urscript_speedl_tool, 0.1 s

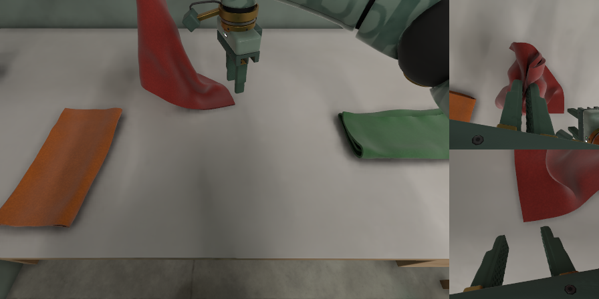R 25 292 404, 0 100 -1, -33 1 94, 40. L -151 94 460, -4 92 39, 100 0 9, 7. Base. Head 0 54. Camera 1164, 0 81 58, 100 0 0

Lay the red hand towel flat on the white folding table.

speedl(in_tool([0.055, 0.034, 0.112, -0.01, -0.02, 0.20]), a=5) # right
rq_move(162) # right
speedl(in_tool([0.000, 0.000, 0.000, 0.00, 0.00, 0.00]), a=5) # left
rq_move(245) # left
set_base([0.000, 0.000, 0.00])
set_head([0.00, 0.00])
